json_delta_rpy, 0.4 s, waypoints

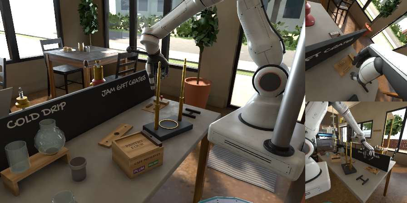R 617 54 929, -13 2 -99, 54 -84 -9, 29, tips 22 42 176, 34 92 178, 9 92 178, -14 57 94, -30 55 84. Base. Camera -212 884 1322, 66 -65 -38, -69 -72 4

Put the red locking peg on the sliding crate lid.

{"arm": {"position": {"x": 42.3, "y": -103.4, "z": -33.0}, "rotation": {"roll": -3.3, "pitch": 0.6, "yaw": 15.1}, "thumb": {"thumb_x": 0.2, "thumb_y": 0.2, "thumb_z": 0.1}, "index": {"index_x": 0.0, "index_y": 0.1, "index_z": 0.0}, "middle": {"middle_x": 0.0, "middle_y": 0.1, "middle_z": 0.0}, "ring": {"ring_x": 0.0, "ring_y": 0.2, "ring_z": 0.0}, "little": {"little_x": 0.2, "little_y": 0.0, "little_z": 0.1}}}
